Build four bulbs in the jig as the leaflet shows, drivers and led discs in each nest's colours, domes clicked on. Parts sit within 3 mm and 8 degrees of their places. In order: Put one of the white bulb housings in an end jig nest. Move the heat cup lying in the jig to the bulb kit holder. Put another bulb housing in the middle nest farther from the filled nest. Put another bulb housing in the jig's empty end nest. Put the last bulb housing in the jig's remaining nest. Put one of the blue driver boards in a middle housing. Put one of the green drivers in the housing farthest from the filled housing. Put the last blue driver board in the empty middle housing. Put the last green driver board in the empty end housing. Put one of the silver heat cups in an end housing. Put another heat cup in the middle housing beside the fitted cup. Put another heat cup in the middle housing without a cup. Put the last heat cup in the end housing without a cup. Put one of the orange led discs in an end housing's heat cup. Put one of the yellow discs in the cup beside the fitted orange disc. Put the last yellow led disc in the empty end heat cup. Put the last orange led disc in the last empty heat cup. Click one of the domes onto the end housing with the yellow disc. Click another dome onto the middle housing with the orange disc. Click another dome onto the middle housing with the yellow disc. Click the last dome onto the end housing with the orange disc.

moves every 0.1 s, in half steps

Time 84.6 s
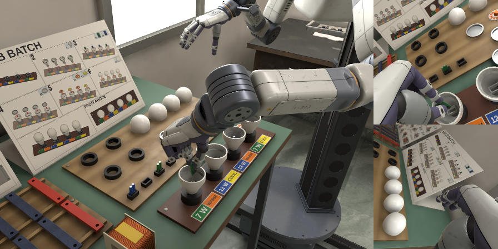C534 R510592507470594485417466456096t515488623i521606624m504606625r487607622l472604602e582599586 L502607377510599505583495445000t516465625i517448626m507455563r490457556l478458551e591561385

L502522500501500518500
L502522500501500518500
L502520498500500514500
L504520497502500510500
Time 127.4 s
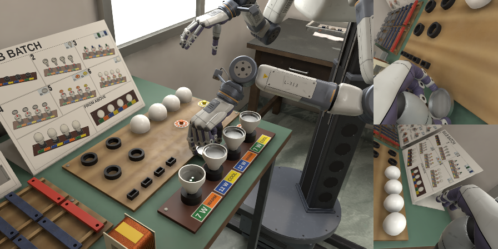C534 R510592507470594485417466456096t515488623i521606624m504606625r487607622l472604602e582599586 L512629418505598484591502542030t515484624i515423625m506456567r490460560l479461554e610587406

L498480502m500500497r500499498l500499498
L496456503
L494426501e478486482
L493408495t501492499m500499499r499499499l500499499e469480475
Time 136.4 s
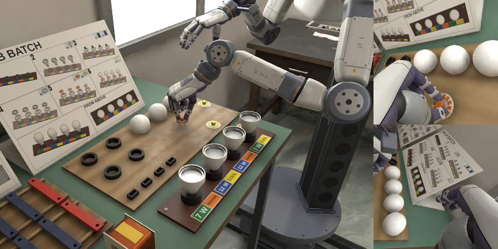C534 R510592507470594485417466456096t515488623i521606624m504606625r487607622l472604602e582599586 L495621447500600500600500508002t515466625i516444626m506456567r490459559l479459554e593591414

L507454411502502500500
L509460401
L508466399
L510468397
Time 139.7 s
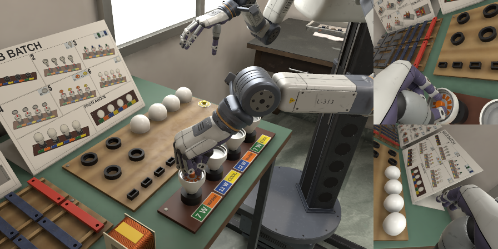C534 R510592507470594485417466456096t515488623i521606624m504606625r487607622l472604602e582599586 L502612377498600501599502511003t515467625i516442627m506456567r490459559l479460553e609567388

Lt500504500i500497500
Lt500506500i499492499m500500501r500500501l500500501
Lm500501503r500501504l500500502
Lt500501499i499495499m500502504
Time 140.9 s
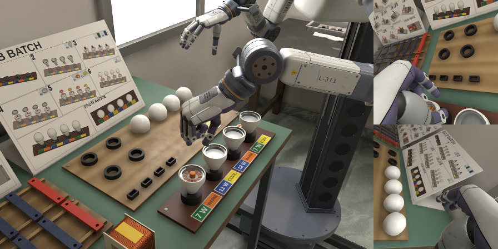C534 R510592507470594485417466456096t515488623i521606624m504606625r487607622l472604602e582599586 L506603393497600501600503503010t515471624i515435626m507457574r490460566l479461560e612566387

L525520605500516498500
L525524605500514498500
L525526605502514498500
L525524605502514500500
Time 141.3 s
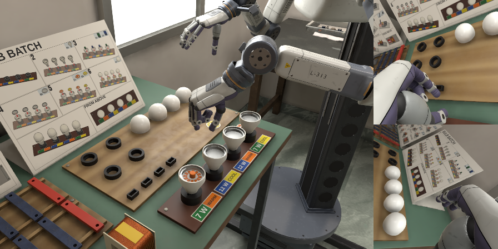C534 R510592507470594485417466456096t515488623i521606624m504606625r487607622l472604602e582599586 L510607412499600501600501494011t515471624i515435626m507457574r490460566l478461559e614570390

L525524605500514500500
L525526605500514498500
L525528605500516498500
L524530601500516498500
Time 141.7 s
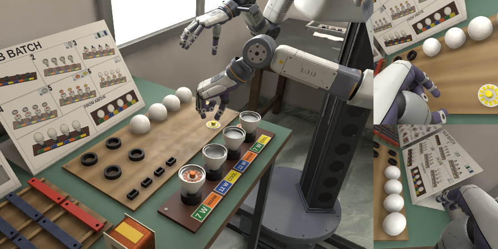C534 R510592507470594485417466456096t515488623i521606624m504606625r487607622l472604602e582599585 L516613436500600500598500482011t515471624i515435626m507457574r490460566l478461559e614576396

L523534595500514500500
L519540582500510500500
L512542557500508500500
L508536531
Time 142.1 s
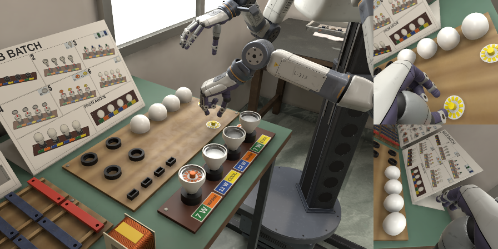C534 R510592507470594485417466456096t515488623i521606624m504606625r487607622l472604602e582599585 L519621451500600500597500476011t515471624i515435626m507457574r490460566l478461559e614583403

hold
L502506502
hold
L500500500
hold
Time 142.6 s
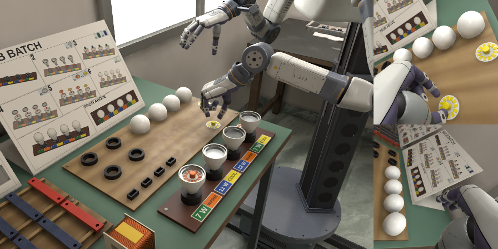C534 R510592507470594485417466456096t515488623i521606624m504606625r487607622l472604602e582599586 L520622451500600500597500475011t515471624i515435626m507457574r490460566l478461559e614584404

L500510500
L500520500
L500524500
L500520500
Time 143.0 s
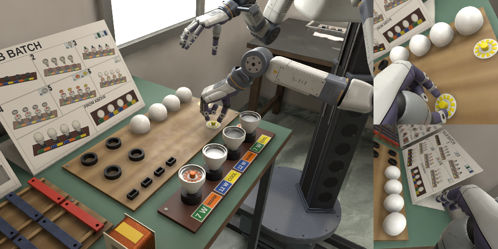C534 R510592507470594485417466456096t515488623i521606624m504606625r487607622l472604602e582599586 L519626451500600500597500475011t515471624i515435626m507457574r490460566l478461559e615585405

L500516500
L500512500
L500508500
hold
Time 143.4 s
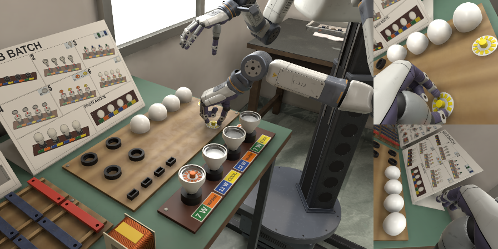C534 R510592507470594485417466456096t515488623i521606624m504606625r487607622l472604602e582599586 L519628451500600500597500475011t515471624i515435626m507457574r490460566l478461559e615585405

hold
Lt500496500i500504500
Lt500495500i500506500
L500502500i500501500
Lt500499499i500503499
Lt501495498i501507498m500500498r500500499l501500499
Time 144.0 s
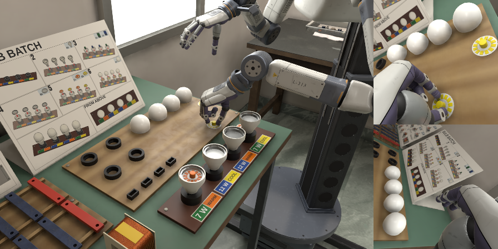C534 R510592507470594485417466456096t515488623i521606624m504606625r487607622l472604602e582599586 L519628451500600500597500475007t515469625i515437626m507457574r490460566l478461559e615585405

Lm500500497r500500497l501500497
hold
Lm500500497r500500497
Lt500496499m500500497r500500497l500500498
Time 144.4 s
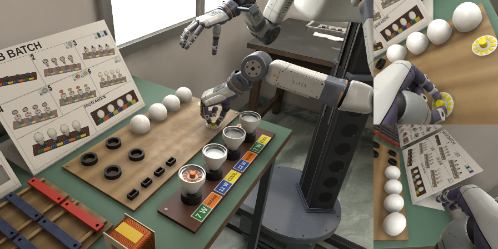C534 R510592507470594485417466456096t515488623i521606624m504606625r487607622l472604602e582599586 L519628451500600500597500475003t515467623i516442625m507457571r491460562l479461557e616585405

Lm500500497l500500498
Lm500500497r499499498l500499498
Li500503499
L500492500m500499498l500499499
L500470500r500499499
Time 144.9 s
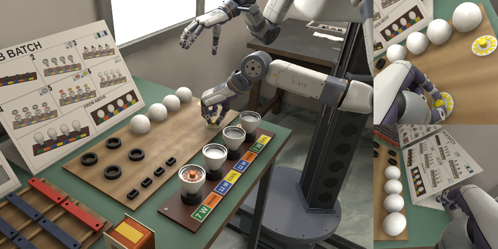C534 R510592507470594485417466456096t515488623i521606624m504606625r487607622l472604602e582599586 L520628451500600500597500475002t515466623i516442625m507456567r490459560l479460554e615585405

L499440492
L498416476
L496408454
L495420426
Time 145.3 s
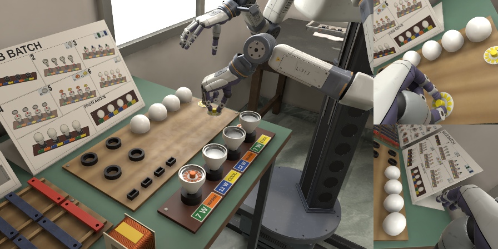C534 R510592507470594485417466456096t515488623i521606624m504606625r487607622l472604602e582599586 L519613447499600500597501475003t515466623i516442625m507455566r490459559l478459554e613580399

L493442404
L491464392e524438453
L491480384e529448466
L491490382500498500500
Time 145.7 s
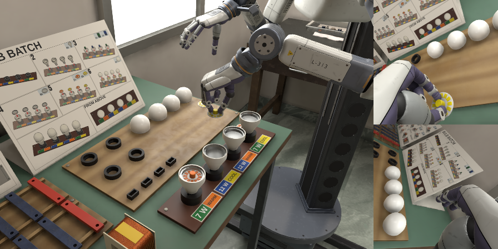C534 R510592507470594484417466456096t515488623i521606624m504606625r487607622l472604602e582599586 L518605429500600500597500475003t515466623i516442625m507455566r490459559l478460554e617567389

L491496384
L490500386
L491504394
L494510420
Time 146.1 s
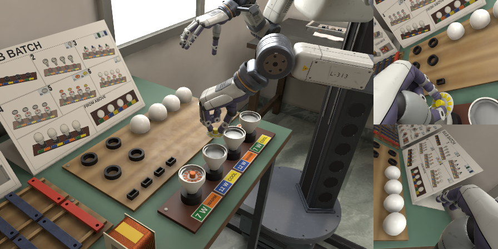C534 R510592507470594485417466456096t515488623i521606624m504606625r487607622l472604602e582599586 L516604403500600501597500476003t515466623i516442625m507455566r490459559l478459554e620561386

L497514450
L498510476
hold
L500500500
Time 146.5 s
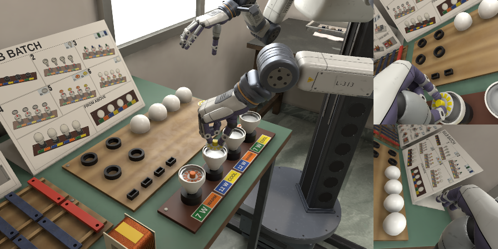C534 R510592507470594485417466456096t515488623i521606624m504606625r487607622l472604602e582599586 L515606396500600500597500476003t515466623i516442625m507455566r490459559l478460554e620561385

hold
hold
L502512500502498500500
L502526502504496499500
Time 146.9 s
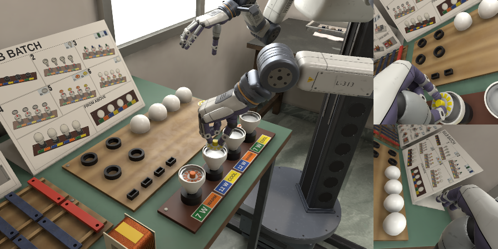C534 R510592507470594485417466456096t515488623i521606624m504606625r487607622l472604602e582599586 L516606396500600500597500476003t515466623i516442625m507455566r490459559l478460554e620561385

L502528502504496499500
L500522500
L500516500
L500516500
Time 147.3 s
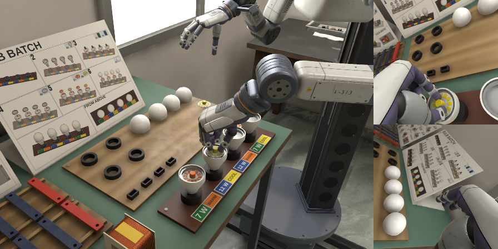C534 R510592507470594485417466456096t515488623i521606624m504606625r487607622l472604602e582599586 L516611396500600502598500478003t515466623i516442625m507455566r490459559l478459554e621563387

hold
L500504500
hold
hold
L500498500t500498500i500502500
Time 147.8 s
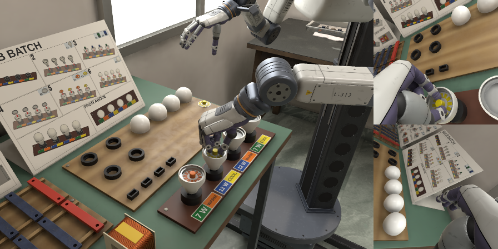C534 R510592507470594485417466456096t515488623i521606624m504606625r487607622l472604602e582599586 L516613396500600502598500478003t515466623i516442625m507455566r490459559l478460554e621564387

Lt500499500i500501500
Lt500502500i500498500
hold
hold
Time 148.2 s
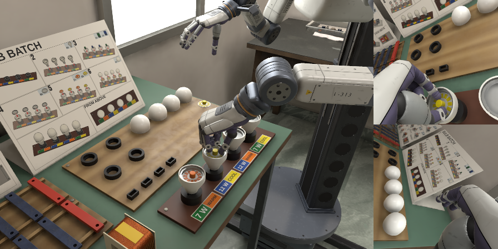C534 R510592507470594485417466456096t515488623i521606624m504606625r487607622l472604602e582599586 L516612396500600502598500478005t515468624i516440625m507455566r490459559l478460554e621564387

hold
Li499498500m500500502r500500502l500500502
R498498511 L500488500t500501501i499497501r500501505
R497496531 L498466502t500502501
R494494556 L498454523500504500500m499500502r500501504l500500502
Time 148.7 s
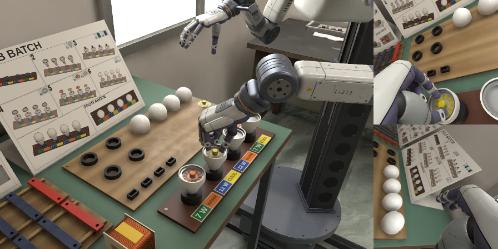C534 R510592510470594485417466456096t515488623i521606624m504606625r487607622l472604602e582599588 L516609396500600502598501478008t515469624i515437626m507455568r490460563l478460556e621563386

R492494579 L500454555500512500500i500499500r500500502
R488494592 L499470584500516500500t500502500i500499500m500500502r500500502l500500502
R489496595 L500492600500520500500m500500502
R490502583 L499510606500522500500t500501500i500499500m500500502
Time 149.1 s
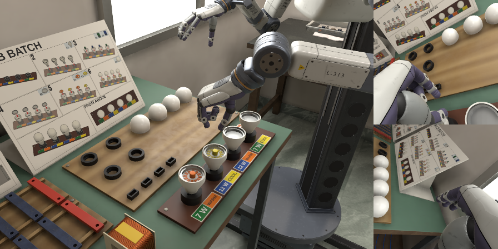C534 R508591527470594485417466456096t515488623i521606624m504606625r487607622l472604602e586595603 L515603411500600502595501468010t515471624i515436626m506456570r490460566l478460558e618561385

R492508558 L499520606500522500500m500500502l501501502
R496510533 L499524606500520500500m500500502
L498524604500520500500m500500502l500501501
R499502504 L498524604500522500500l500501500
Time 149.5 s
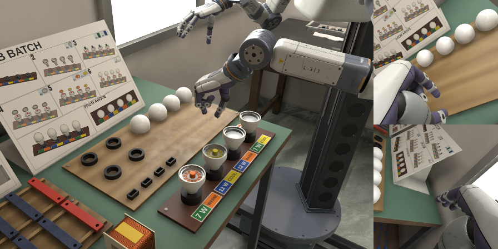C534 R507592535470594485417466456096t515488623i521606624m504606625r487607622l472604602e589592611 L515607430500600501590500457011t515471624i515435626m506456572r490460566l479461560e611565387

L497524606500522500500e457550534
L497524606500520500500m500501501e457558544
L499524606500520502500e458556548
L499524606500522502500e458552550
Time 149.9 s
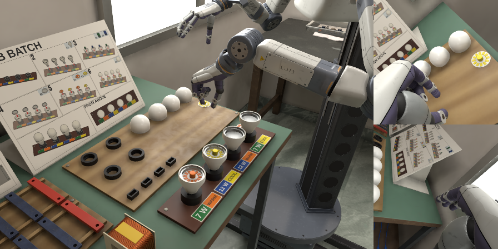C534 R507592536470594485417466456096t515488623i521606624m504606625r487607622l472604602e589592611 L515612451501600501583500444011t515471624i515435626m506456574r490460566l478461559e602576395

L498524604500522500500e457550554
L498526602500520500500
L499530598500520500500
L499530584500516500500
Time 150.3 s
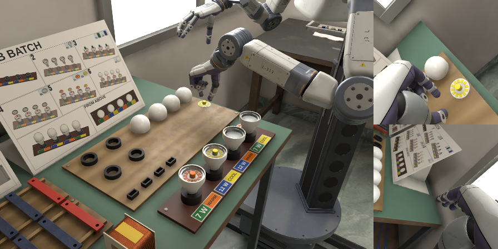C534 R507592536470594485417466456096t515488623i521606624m504606625r487607622l472604602e589592611 L514617472500600500573500432010t515471624i515435626m506457574r490460566l478461559e593585406

L500528559500512500500
L500520533
L500510514
L500502502500500502500
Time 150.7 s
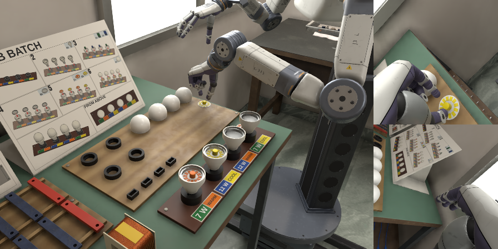C534 R507592536470594485417466456096t515488623i521606624m504606625r487607622l472604602e589592611 L514622483501600500568500427010t515471624i515435626m506457574r490460566l478461559e590589412

hold
hold
L500512500
L500522500
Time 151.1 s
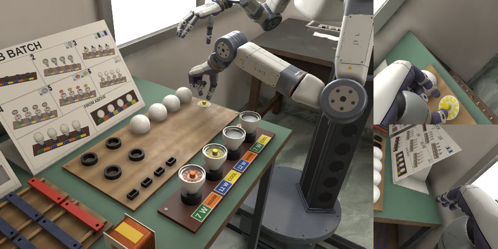C534 R507592536470594485417466456096t515488623i521606624m504606625r487607622l472604602e589592611 L514623483500600500568500427010t515471624i515435626m506457574r490460566l478461559e590589412

L500524500
L500520500
L500516500
L500510500
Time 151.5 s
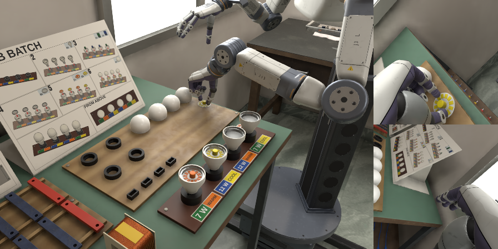C534 R507592536470594485417466456096t515488623i521606624m504606625r487607622l472604602e589592611 L514627483500600500568500427010t515471624i515435626m506457574r490460566l478461559e591589412

L500506500
hold
hold
Lt500495500i500506500
hold
